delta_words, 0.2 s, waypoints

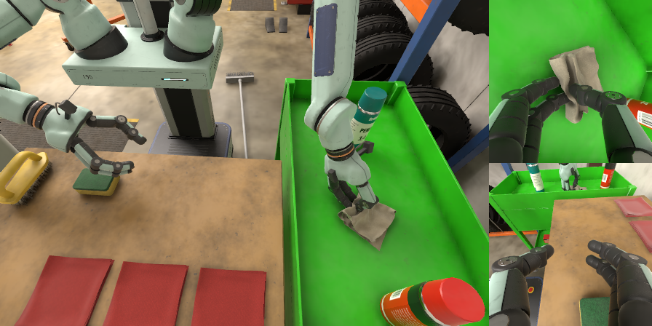R -295 449 376, 82 57 -8, -16 8 -98, 60, tips 0 -42 177, 15 41 178, -15 41 178. L 288 568 288, 43 86 -28, 43 -47 -77, 5, tips 0 8 174, 15 -29 178, -15 -9 174. Camera 1345, -2 80 60, 100 2 0

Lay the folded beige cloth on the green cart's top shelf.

R down 1 ccw 1 tipleft 1 open 1t500500500i500500500m500500500 L left 7 away 6 tipaway 0 close 5t500494497i500500500m500513494
